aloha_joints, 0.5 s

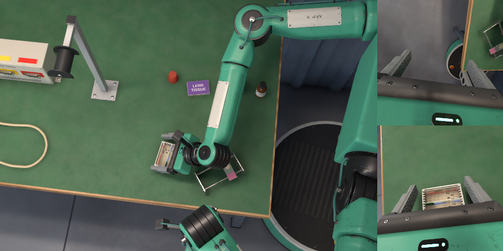R joints 84 -14 -106 79 -146 82 103, 610 232 38, 78 3 -62, 4 -100 1, 92. L joints 3 102 8 124 106 -92 35, 404 448 209, 0 0 -100, 0 -100 0, 110. Torso joints 552. Camera 358 571 1403, 14 -31 -94, -94 -33 -3
[0.047, 1.786, 0.144, 2.161, 1.854, -1.606, 0.606, 1.00, 1.467, -0.244, -1.845, 1.382, -2.541, 1.436, 1.795, 0.84, 0.552]

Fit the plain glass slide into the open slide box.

[0.047, 1.785, 0.143, 2.162, 1.854, -1.607, 0.606, 1.00, 1.540, -0.228, -1.771, 1.460, -2.482, 1.512, 1.768, 0.84, 0.552]
